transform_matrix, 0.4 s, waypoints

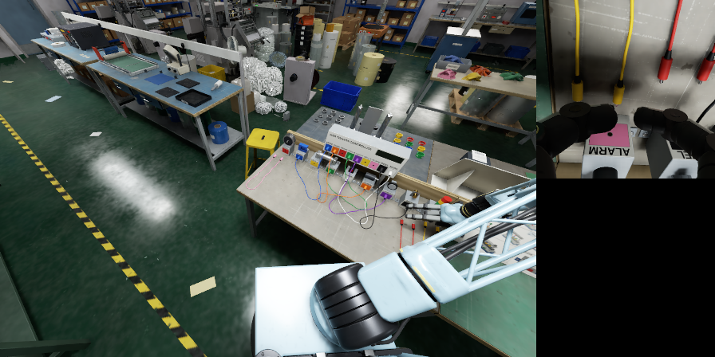R 397 -654 70, 23 -2 -97, 47 88 9, 14, tips 0 -20 158, 30 125 157, 0 18 160, -30 124 157. Base. Camera 18 199 901, 65 -3 -76, -5 -100 0
matrix: -0.852 0.472 0.226 0.397 0.480 0.877 -0.021 -0.654 -0.208 0.091 -0.974 0.070; gripper: 0.014; thumb: 0.000 -0.020 0.158; index: 0.030 0.125 0.157; middle: 0.000 0.018 0.160; ring: -0.030 0.124 0.157
base: 0.000 0.000 0.000

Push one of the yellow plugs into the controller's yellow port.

matrix: -0.825 0.519 0.225 0.397 0.526 0.850 -0.034 -0.654 -0.208 0.090 -0.974 0.043; gripper: 0.015; thumb: 0.000 -0.020 0.157; middle: 0.000 0.017 0.159
